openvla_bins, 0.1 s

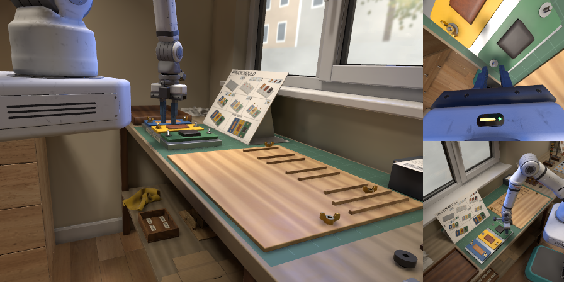R -147 -71 992, -5 97 25, 95 12 -28, 26. Base. Camera 270, 5 -97 -24

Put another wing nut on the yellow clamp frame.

139 132 113 128 137 130 60 128 128 128
